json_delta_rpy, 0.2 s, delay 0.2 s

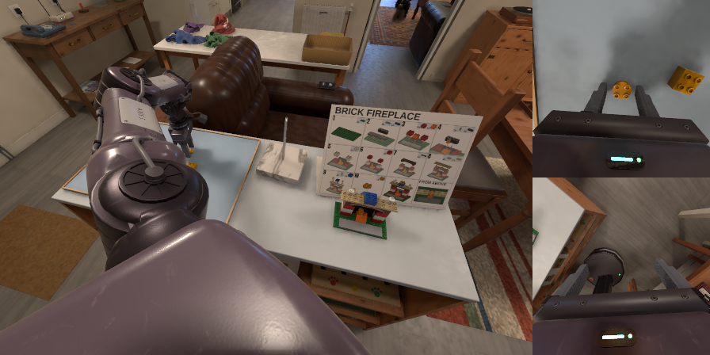R 471 -302 353, 3 -2 -100, -10 -100 1, 110. L 230 773 20, 0 0 -100, -59 -81 0, 46. Base. Head 54 50. Camera 99 64 635, 37 51 -77, 81 -59 0

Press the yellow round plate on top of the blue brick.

{"left": {"rotation": {"roll": -0.1, "pitch": 0.1, "yaw": 0.0}, "grip": 0.00}}
